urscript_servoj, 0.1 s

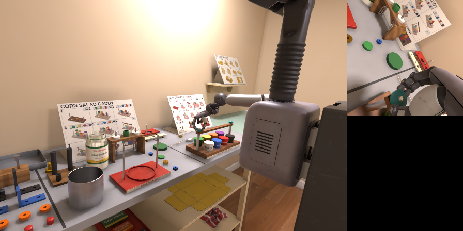R joints 104 77 74 108 -94 -51 11, 510 -251 1003, 0 0 -100, 92 38 0, 22, tips 12 22 104, 20 56 105, 4 57 105, -8 35 48. Torso joints 807. Base. Camera -129 590 1317, 69 -69 -23, -69 -72 6
servoj([1.8222, 1.3363, 1.2887, 1.8902, -1.6486, -0.8863, 0.1994])
rq_move(186)
set_thumb([0.012, 0.022, 0.104])
set_index([0.020, 0.056, 0.105])
set_middle([0.004, 0.057, 0.105])
set_ring([-0.008, 0.035, 0.048])
set_torso([0.807])
set_base([0.000, 0.000, 0.0000])

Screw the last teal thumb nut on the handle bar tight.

servoj([1.8334, 1.2770, 1.2724, 2.0173, -2.0744, -1.1219, 1.0541])
rq_move(233)
set_thumb([0.015, 0.040, 0.099])
set_index([0.018, 0.046, 0.103])
set_middle([0.004, 0.048, 0.102])
set_ring([-0.008, 0.036, 0.047])
set_base([0.000, 0.000, -0.0002])
